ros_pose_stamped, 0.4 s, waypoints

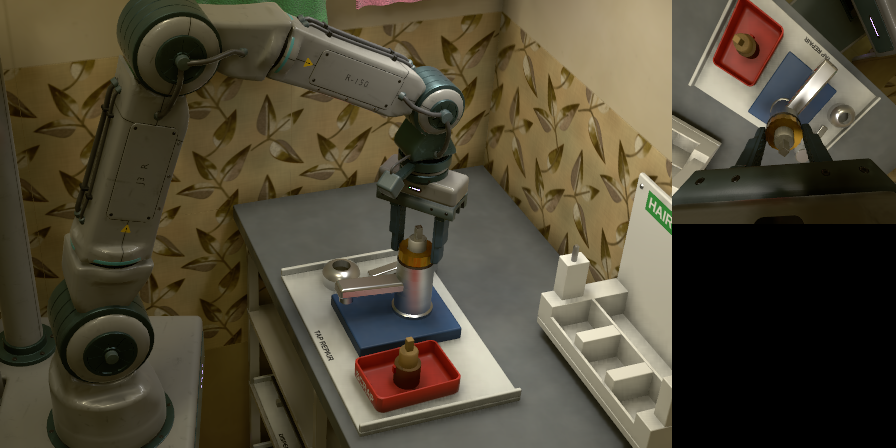R 470 144 973, 0 0 -100, -85 53 0, 48. Camera 268 -1086 1853, 6 82 -56, 100 -5 3
pose: {position: {x: 0.4702, y: 0.1437, z: 0.9732}, orientation: {x: 0.485, y: -0.874, z: 0.000, w: 0.000}}
gripper: {position: 0.0483}

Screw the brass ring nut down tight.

pose: {position: {x: 0.4703, y: 0.1438, z: 0.9732}, orientation: {x: 0.483, y: -0.876, z: -0.003, w: 0.003}}
gripper: {position: 0.0633}
